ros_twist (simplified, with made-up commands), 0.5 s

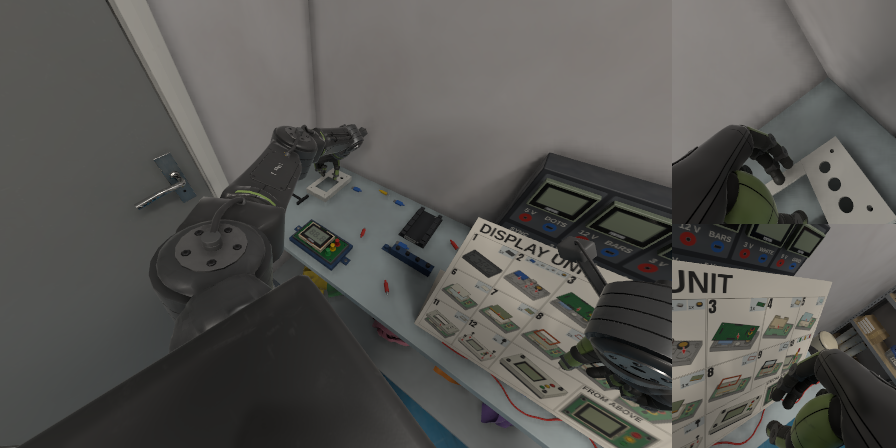R 404 -101 202, 0 0 -100, 76 -65 0, 19, tips 15 30 124, 24 64 125, 6 64 125, -10 41 66, -22 39 59. L 488 679 49, 0 2 -100, 26 -96 -2, 39, tips 15 -16 124, 24 -75 125, 6 -64 125, -10 -40 66, -22 -39 60. Base. Head 53 49. Camera 70 65 597, 39 53 -75, 80 -60 0

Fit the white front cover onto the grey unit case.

right_twist: {linear: {x: 0.000, y: 0.000, z: 0.000}, angular: {x: 0.00, y: 0.00, z: 0.00}}
right_gripper: {position: 0.018}
right_thumb: {thumb_x: 0.000, thumb_y: 0.000, thumb_z: 0.000}
right_index: {index_x: 0.000, index_y: 0.000, index_z: 0.000}
right_middle: {middle_x: 0.000, middle_y: 0.000, middle_z: 0.000}
right_ring: {ring_x: 0.000, ring_y: 0.000, ring_z: 0.000}
right_little: {little_x: 0.000, little_y: 0.000, little_z: 0.000}
left_twist: {linear: {x: 0.000, y: 0.000, z: 0.000}, angular: {x: 0.00, y: 0.00, z: 0.00}}
left_gripper: {position: 0.022}
left_thumb: {thumb_x: 0.000, thumb_y: -0.014, thumb_z: 0.000}
left_index: {index_x: 0.000, index_y: 0.015, index_z: 0.000}
left_middle: {middle_x: 0.000, middle_y: 0.015, middle_z: 0.000}
left_ring: {ring_x: 0.000, ring_y: 0.000, ring_z: 0.000}
left_little: {little_x: 0.000, little_y: 0.000, little_z: 0.000}
cmd_vel: {linear: {x: 0.000, y: 0.000}, angular: {z: 0.000}}
head: {pan: 0.00, tilt: 0.00}
